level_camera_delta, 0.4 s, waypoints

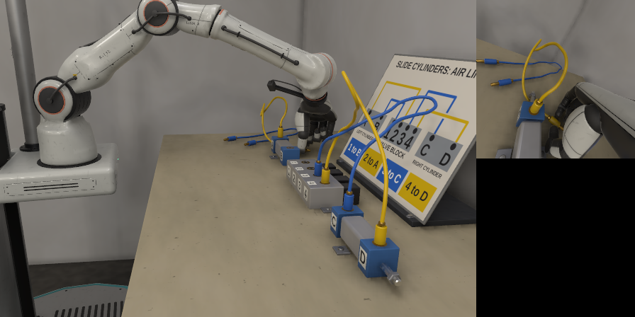R 196 335 1199, -9 100 3, 33 0 94, 9, tips 24 45 155, 25 89 156, 9 61 105, -14 57 94, -30 56 85. Base. Camera 332, 0 28 96, 100 0 0

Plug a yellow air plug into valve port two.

R500500500500500500497t500503499i500498499m500500498r500500498l500500499 B500500500
